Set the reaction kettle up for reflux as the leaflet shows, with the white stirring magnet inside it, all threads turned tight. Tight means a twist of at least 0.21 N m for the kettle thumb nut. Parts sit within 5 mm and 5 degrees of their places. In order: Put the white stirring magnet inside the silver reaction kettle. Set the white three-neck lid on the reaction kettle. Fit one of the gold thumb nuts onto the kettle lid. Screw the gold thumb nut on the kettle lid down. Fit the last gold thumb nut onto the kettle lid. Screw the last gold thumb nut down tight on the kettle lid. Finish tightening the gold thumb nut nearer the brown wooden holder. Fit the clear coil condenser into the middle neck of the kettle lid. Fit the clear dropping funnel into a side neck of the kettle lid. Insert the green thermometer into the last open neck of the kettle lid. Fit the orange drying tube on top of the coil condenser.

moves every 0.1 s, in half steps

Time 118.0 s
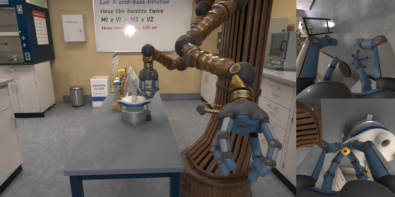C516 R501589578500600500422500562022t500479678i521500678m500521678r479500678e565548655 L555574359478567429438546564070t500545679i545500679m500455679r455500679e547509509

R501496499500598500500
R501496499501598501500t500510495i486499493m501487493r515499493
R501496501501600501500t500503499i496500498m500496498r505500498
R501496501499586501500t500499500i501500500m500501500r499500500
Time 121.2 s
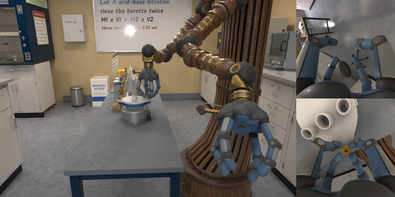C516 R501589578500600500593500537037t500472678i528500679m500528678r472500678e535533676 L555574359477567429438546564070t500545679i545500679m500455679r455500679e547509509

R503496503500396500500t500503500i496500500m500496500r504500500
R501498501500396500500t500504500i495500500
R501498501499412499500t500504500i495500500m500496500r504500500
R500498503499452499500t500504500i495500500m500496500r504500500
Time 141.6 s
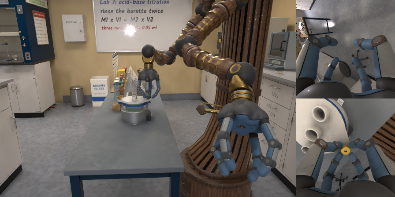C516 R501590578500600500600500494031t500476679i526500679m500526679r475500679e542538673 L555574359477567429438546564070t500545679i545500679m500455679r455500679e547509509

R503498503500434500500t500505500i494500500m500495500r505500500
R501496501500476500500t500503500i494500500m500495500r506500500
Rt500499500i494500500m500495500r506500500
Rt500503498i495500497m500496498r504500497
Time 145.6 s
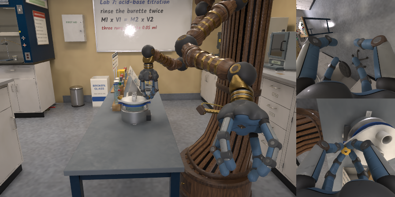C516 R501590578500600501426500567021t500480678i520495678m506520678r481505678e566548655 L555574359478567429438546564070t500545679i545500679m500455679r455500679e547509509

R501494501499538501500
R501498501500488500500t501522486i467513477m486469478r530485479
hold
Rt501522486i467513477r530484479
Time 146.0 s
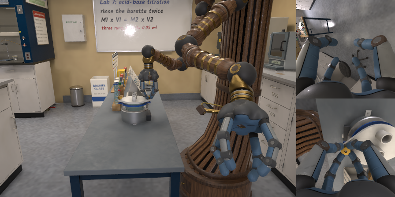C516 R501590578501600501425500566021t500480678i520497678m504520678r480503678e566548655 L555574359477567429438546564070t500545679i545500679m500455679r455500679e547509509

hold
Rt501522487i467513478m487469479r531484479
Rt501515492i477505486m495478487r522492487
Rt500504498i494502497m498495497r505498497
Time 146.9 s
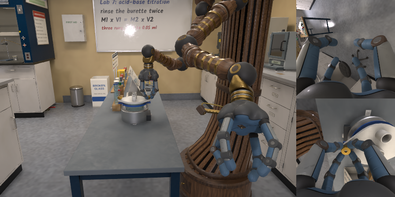C516 R501590578500600501426500567027t500477679i523496679m504523678r478504679e566548655 L555574359478567429438546564070t500545679i545500679m500455679r455500679e547509509

Rt500493500i509503500m497509500r492498500
Ri506502501m497506501r494498501
Rt500498501r497498501
hold
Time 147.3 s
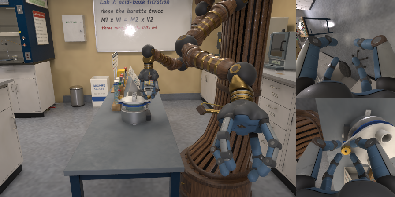C516 R501590578500600501426500567041t500470678i531499679m501531678r470501678e566548655 L555574359478567429438546564070t500545679i545500679m500455679r455500679e547509509

Ri500501500
R501496501m499500500
R501490501
R503486503
R503482503
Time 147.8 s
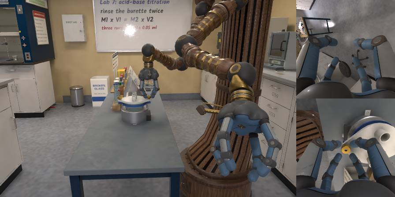C516 R501588578500600501426500567042t500470679i531500679m500531679r470500678e566548655 L555574359477567429438546564070t500545679i545500679m500455679r455500679e547509509

R503480503
R501478501
R501480501e482492501
R500478500e472488508
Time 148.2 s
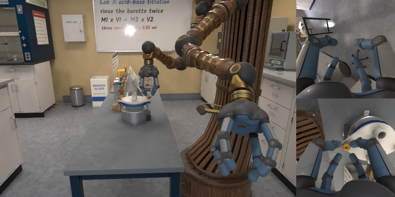C516 R501584578500600501426500567042t500470679i531500679m500531679r470500678e564547655 L556574359477567429438546564070t500545679i545500679m500455679r455500679e547509509

R497472494499500501500e452482519
R499472496e436476535
R500484508500494500500e429472545
R491482511500476497500e433468535
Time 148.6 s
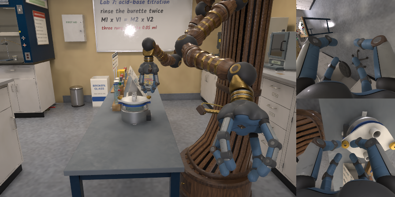C516 R500579578499600501423499563042t500470679i531500679m500531679r470500678e553543662 L555574359478567429438546564070t500545679i545500679m500455679r455500679e547509509

R477476508500458497500e443468514
R467480501500444497500e450468504
R465492498500436497500e455468503
R463496500499434499500e458468505
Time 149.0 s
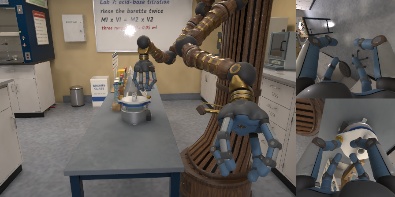C516 R493576578500600501403500525042t500470679i531500679m500531679r470500678e542537665 L555574359478567429438546564070t500545679i545500679m500455679r455500679e547509509

R463498503499432499500e459468507
R463498503499432499500e460466505
R463498500497434500500e460464503
R462496501499434501500
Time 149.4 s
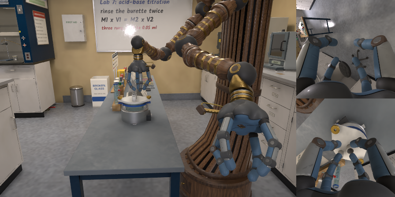C516 R484576578501600501404501474042t500470679i531500679m500531679r470500678e534530667 L555574359478567429438546564070t500545679i545500679m500455679r455500679e547509509

R463496503500434500500
R463498500499434499500
R463498500497434500500
R463496503499434501500
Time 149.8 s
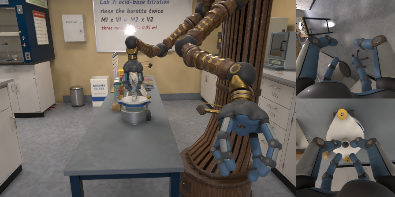C516 R476576577501600501429501430042t500470679i531500679m500531679r470500678e527523667 L555574359478567429438546564070t500545679i545500679m500455679r455500679e547509509

R463496503499432501500
R465498501500432500500e466456494
R463498500500434500500e468456493
R463496500497434500500e472460488
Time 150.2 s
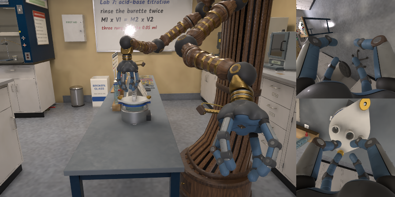C516 R468576577500600501467501406042t500470679i531500679m500531679r470500678e520514667 L555574359478567429438546564070t500545679i545500679m500455679r455500679e547509509

R465496501497434500500e476462487
R465496501499434501500e476460484
R465498501500432500500
R463496500500432500500
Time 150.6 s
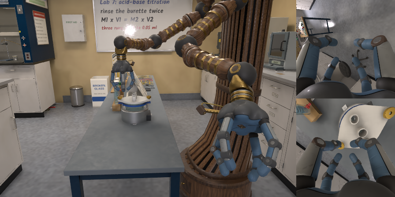C516 R460576577501600501518501402042t500470679i531500679m500531679r470500678e515506665 L556574359478567429438546564070t500545679i545500679m500455679r455500679e547509509

R466504500499438501500
R477534503499456501500
R490560504499476501500t500503500i497500500m500497500r503500500
R497562503499490501500t500505500i495500500m500496500r504500500
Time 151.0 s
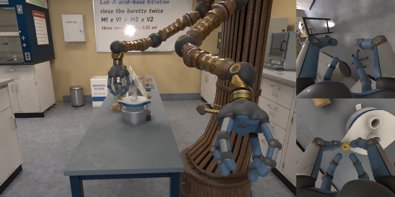C516 R454585577501600501551500414039t500471679i530500679m500530679r471500679e514504662 L555574359478567429438546564070t500545679i545500679m500455679r455500679e547509509

R501546501t500505500i495500500m500496500r504500500
R503522503t500505500i495500500m500496500r504500500
Rt500505500i495500500m500496500r504500500
Rt500505500i495500500m500495500r505500500
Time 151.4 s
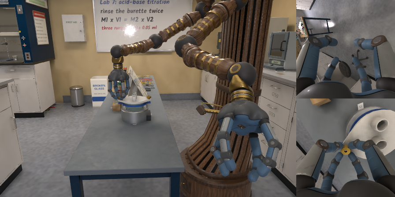C516 R454590577500600501551500414028t500477679i524500679m500525679r476500679e516506660 L555574359477567429438546564070t500545679i545500679m500455679r455500679e547509509

R504498501500510500500t500500499i494500500m500495500r505500500
R504498501500546500500t500499499i499500499m500495500r505500500
R503498500500580500500t500505498i495500497m500496498r504500498
R503498503500596500500t500511496i487501493m500489494r511500494
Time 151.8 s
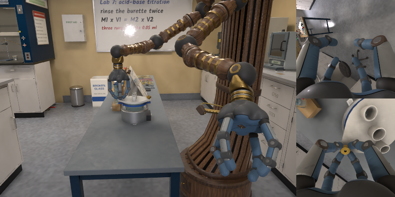C516 R454590576501600501512500401024t500477679i523499679m501521679r479501679e517507659 L555574359478567429438546564070t500545679i545500679m500455679r455500679e547509509

R503498503501598501500t500516493i480501489m500483490r518499489
R503498503501598501500t500516492i478502488m499481489r519497489
R504496501500598500500
R504496501499598501500m498481489
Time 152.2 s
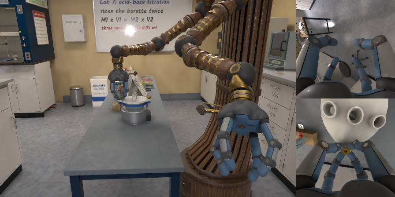C516 R454590577501600501441501419022t500479679i521499679m501521678r479502678e520511657 L555574359478567429438546564070t500545679i545500679m500455679r455500679e547509509

R504496501500596503500
R504496501501568501500e503498486
R503496500500530500500
hold
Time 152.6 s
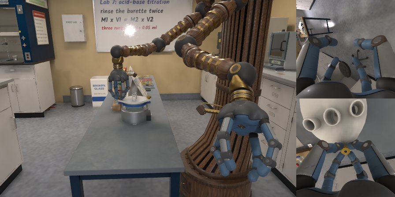C516 R454590577501600501414501449022t500479679i521499679m501521678r479503678e521512656 L555574359477567429438546564070t500545679i545500679m500455679r455500679e547509509

Ri479503488r518495489
Rt500516491i478503488r519495489
R503496500500516500500t500523486i469503480m498471481r528495482
R503496500500538500500t500524485i467503478m498469479r530495480
R504496501499552501500t500524485
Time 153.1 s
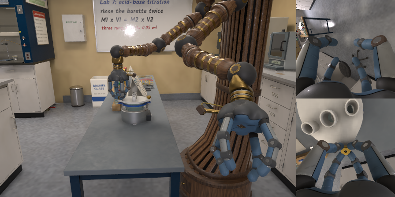C516 R454590577501600501408501461022t500479679i521499678m501521678r480503678e522513656 L555574359478567429438546564070t500545679i545500679m500455679r455500679e547509509

R504496501500556503500m497469479r530494480
R501494501500556500500t500524485
R501494501500556500500
R503496500500556503500i467505478m496469479
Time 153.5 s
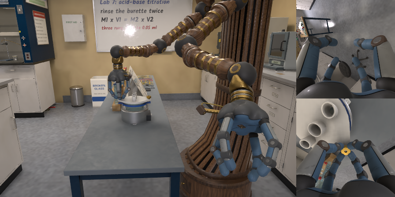C516 R454590577501600501400501501022t500480678i521498678m502521678r480503678e523515655 L555574359478567429438546564070t500545679i545500679m500455679r455500679e547509509

R503494500500556503500
R503494500500556500500i467506478m494469479r529491481e500492486
R501496499500556500500
R500494500501556501500i467508478m491469480r528488481
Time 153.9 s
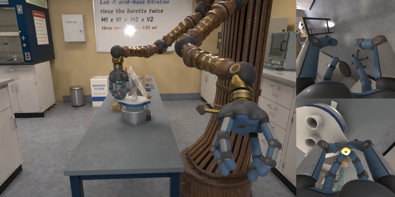C516 R454590577501600500409501541022t500480678i520496678m505521678r480507678e525516654 L555574359477567429438547564070t500545679i545500679m500455679r455500679e547509509

R501494501501558501500t501525484i468511478m490469479r529486480
R503494503500558503500i469514479m488469479r530482480
R504494504499556501500t501524485i470517480m486469479r530479480
R504494504500556500500t501524485i471519480m484470480r530475480
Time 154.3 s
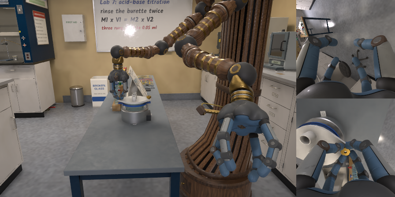C516 R454590576500600500433500574020t500481678i518493677m508520677r480512677e526517652 L555574359478567429438546564070t500545679i545500679m500455679r455500679e547509509

R504494504500556500500t501524484i471520480m483470479r530473479
R504494504501540501500t501525484i472516480m482471480r530472479
R504494504501520501500
Rt501525484i470517479m482470479r530482479
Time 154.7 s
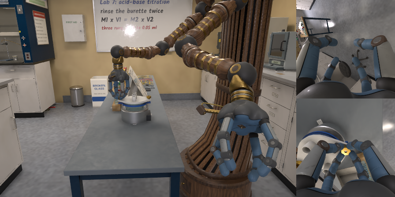C516 R454590576500600501455500589020t500480678i520497678m506520677r479502678e528518651 L556574359477567429438546564070t500545679i545500679m500455679r455500679e547509509

R503498503500498500500t501525484m481470479
Rt501525484i470518479
Rt501525484m481470479
Rt502525484
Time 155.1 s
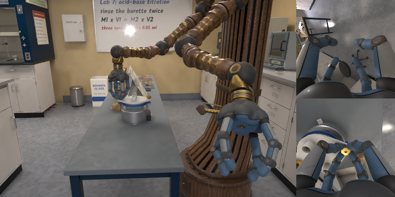C516 R454590576501600501453500588021t500480678i520499678m504521678r479501678e527518651 L555574359478567429438546564070t500545679i545500679m500455679r455500679e547509509

Rt502525484m481470479
Rt501517490i479509487m489478487r522491487
Rt500504498i495502498m498494498r505497498
R503496503t500499500i501500500m502500500r499500500
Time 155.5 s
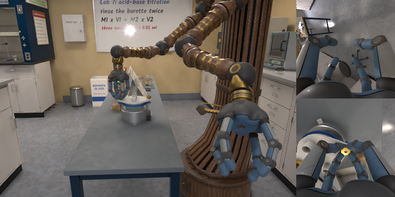C516 R454590576500600501453499588022t500480678i520498678m503521678r479502678e527518651 L555574359477567429438546564070t500545679i545500679m500455679r455500679e547509509

Rt500499500i501500500m501501500
R503498503t500499499i501501499m500502499r498499499
Rt500498499i501501499m499502499r498499499
Rt500493500i507502500m498507500r493499500
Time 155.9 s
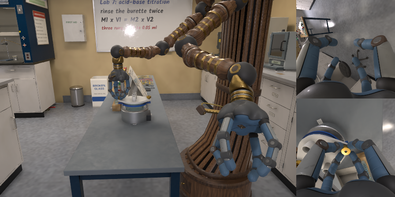C516 R454590577501600501454499589027t500477678i523498678m505524678r476501678e528518651 L555574359477567429438546564070t500545679i545500679m500455679r455500679e547509509

Rt500492500i509502500m497508500
Rm497505501r495499501
Ri503501501
Rm498500501
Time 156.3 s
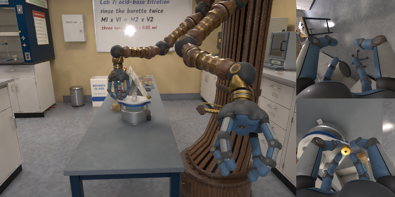C516 R454590577501600501454499589042t500469678i531500679m501531679r470500679e528518651 L555574359477567429438546564070t500545679i545500679m500455679r455500679e547509509

R503496503m499500500
R503490503t500500501
R503478503
R503462503
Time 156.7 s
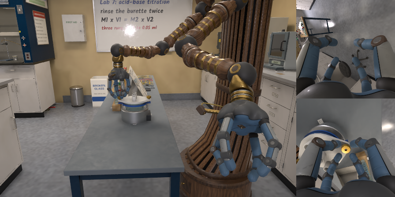C516 R454587577500600501454500589042t500469679i531500679m500530679r470500679e527518651 L555574359477567429438546564070t500545679i545500679m500455679r455500679e547509509

R504450504501494501500
R506446509501488504500
R507448510501486504500
R507458510503486503500
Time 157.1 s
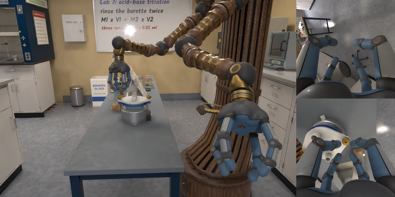C516 R455576578497600502447497585042t500469679i531500679m500530679r470500679e527518654 L555574359477567429438546564070t500545679i545500679m500455679r455500679e547509509

R506476506
hold
hold
hold
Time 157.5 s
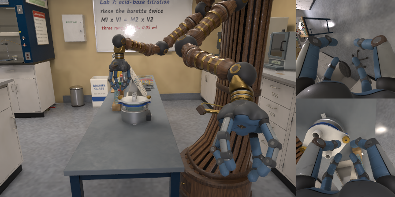C516 R455574578497600502445496584042t500469679i531500679m500530679r470500679e526518654 L555574359478567429438546564070t500545679i545500679m500455679r455500679e547509509

Rt500499500i502500500m500502501r497500501
Rt500485505i524500506m500516505r476500507
Rt500461506i556500506m500543507r442500507
Rt500439503i596500487m500564502r406500488
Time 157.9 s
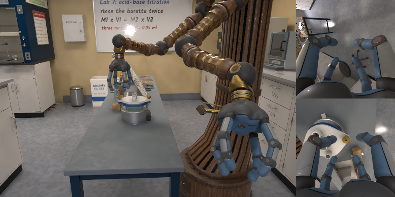C516 R455574578497600502445496584098t500441685i570500687m500559686r430500688e526518654 L555574359477567429438546564070t500545679i545500679m500455679r455500679e547509509

Rt500439495i581500480m500561495r413500474
Rt500462493i550500479m500540493
Rt500483495i520500487
Rt500495498i510500492r490500491
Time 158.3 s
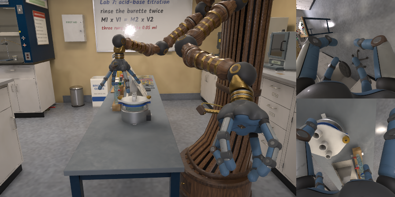C516 R455574578497600502445496584195t500392680i636500666m500608680r360500662e526518654 L555574359477567429438546564070t500545679i545500679m500455679r455500679e547509509

Ri508500493
Ri507500494r496500497
R507494510503494503500t500509500m500496499
R522480528506474509500t500513500m500490499
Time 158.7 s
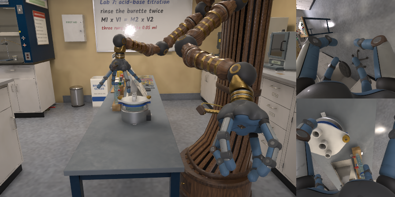C516 R456573579496600504442494581191t500396679i646500658m500607679r353500657e527519655 L555574359478567429438546564070t500545679i545500679m500455679r455500679e547509509

R539466546510454513500t500511500m500489500e510532552
R549460558513444516500t500508500m500489500e512534564
R549462561515438516500t500505500m500489500e512530564
R542468557520438514500t500504500m500489500e508520557
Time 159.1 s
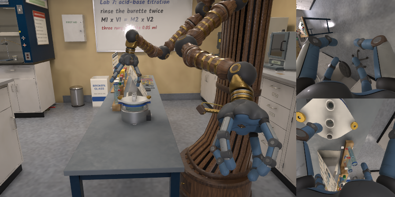C516 R465565591480598508415479548165t500407679i646500658m500592679r354500657e531527669 L556574359477567429438546564070t500545679i545500679m500455679r455500679e547509509

R534474551525440511500t500505500m500489500e501510550
R524480547530440513500t500507500m500489500e493498544
R518486544531440512500t500508500m500489500e487492544
R514488543532442510500t500508500m500489500
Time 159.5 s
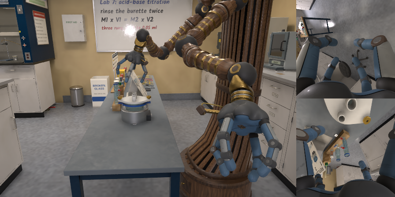C516 R469561601465592516406465499143t500415679i646500658m500578679r354500657e531529681 L555575359477567429438546564070t500545679i545500679m500455679r455500679e547509509

R512490541532444510500t500507500m500489500
R511490540534444512500t500507500m500488500
R511492540534444512500t500508500m500488500e480476554
R507494538534444509500t500508500m500488500e474468556
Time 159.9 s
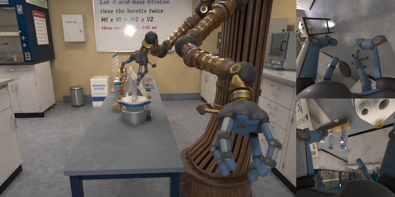C516 R471559608451585519418463456123t500424679i646500658m500566679r354500657e528526694 L555574359477567429438546564070t500545679i545500679m500455679r455500679e547509509

R501498535537446509500t500508500m500488500e473462552
R493506530540448509500t500510500m500488500e470456541
R484512524541452507500t500512500m500487500e466450531
R477518520544454507500t500512500m500487500
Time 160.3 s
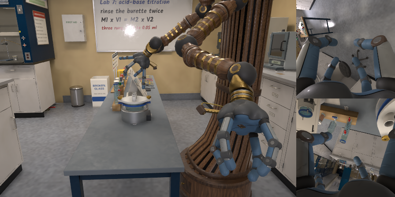C516 R468561615435573521451481415091t500438679i646500658m500549679r354500657e522517704 L555574359477567429438546564070t500545679i545500679m500455679r455500679e547509509

R472528517542456509500t500513500m500487500
R467546515534466506500t500513500m500487500
R465560515523478503500t500513500m500494500
R470560513510490501500t500513499m500494499e499498499
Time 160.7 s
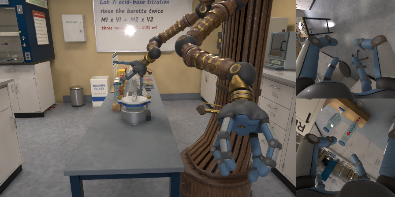C516 R460572618427565521472501404062t500455679i646500658m500537679r354500657e517510706 L555574359478567429438546564070t500545679i545500679m500455679r455500679e547509509

R480548508t500513499
R490524504t500502499i499500501m500493498r501500501
Rt500499500i500500499m500499500r500499500
Rt500503500i500500499
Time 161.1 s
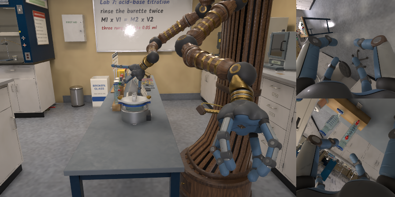C516 R457576619427565521472500404052t500461678i645500658m500532678r354500658e518511706 L555574359477567429438546564070t500545679i545500679m500455679r455500679e547509509

Rt500506499i499500501m500496498r501500501
Rt500500501i501500499m500501500r500501500
R496502504t500502501m500501501
R472512511t500502500i499500501m500498500
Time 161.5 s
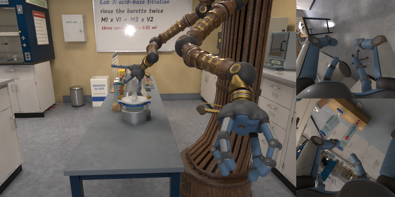C516 R456577619428566521472500404048t500465679i645500658m500533679r354500658e518511706 L555574359477567429438546564070t500545679i545500679m500455679r455500679e547509509

R450518518t500501500i501500500m500501501
R446520519t500501500
R452518517t500504500m500498500
R462512512t500505500m500495500e493490499
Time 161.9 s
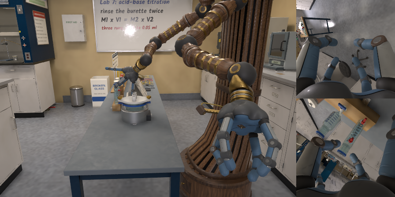C516 R444582623428566522472501404043t500469679i645500659m500531679r354500658e518510707 L555574359478567429438546564070t500545679i545500679m500455679r455500679e547509509

R476506510t500505500
R490502507t500505500m500495500
Rt500505500m500495500
Rt500505500m500495500
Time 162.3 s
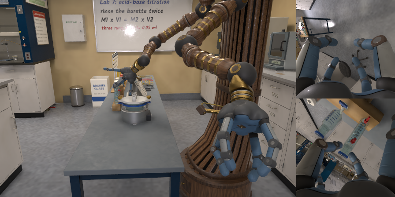C516 R442583624428566521472500404031t500475679i644500659m500525679r354500658e517509707 L555574359477567429438546564070t500545679i545500679m500455679r455500679e547509509

Rt500505500m500495500
Rt500501500m500499500
Rt500504497i500500499m500492496r501500501
Rt500509495i496500503m500485492r505500504
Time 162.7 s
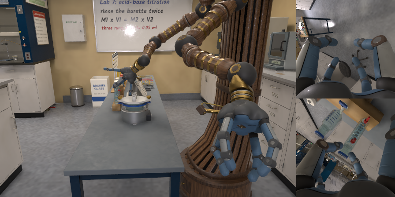C516 R442583624428566521472500404028t500476679i644500660m500524679r355500658e517509707 L555574359477567429438546564070t500545679i545500679m500455679r455500679e547509509

Rt500512494i493500506m500482490r509500507
R501496501i493500505r508500506
R501486501i495500504r508500506
R501470501i495500503r508499506
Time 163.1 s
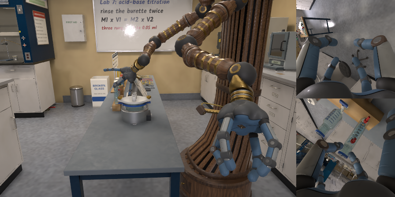C516 R442581623428566521472500404026t500477678i633500668m501523678r365500667e517509707 L555574359477567429438546564070t500545679i545500679m500455679r455500679e547509509

R501452501i493500504m499483491r508499505
R506436500r508500505
R509420494i493500504r508500505e482468501
R514412486500500500500i493500504r509500505e477464494
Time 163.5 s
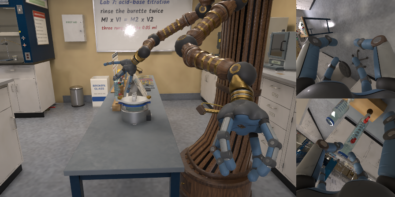C516 R443566622427566521473500404026t500477678i625500673m500523678r375500673e514504709 L555574359477567429438546564070t500545679i545500679m500455679r455500679e547509509

R524412473e479468481
R536416462i495500502e479474467
R547424448r503500501e481480452
R553432440i497500501r503500501e482484439
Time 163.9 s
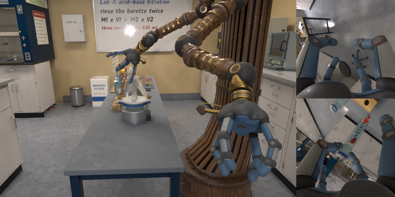C516 R451549612428566520473500404026t500477678i619500676m500523678r382500676e510498704 L555574359478567429438546564070t500545679i545500679m500455679r455500679e547509508

R558442434i497500501r503500501e485488431
R561450431e488492422
R564456428e492494418
R564462428e495492415
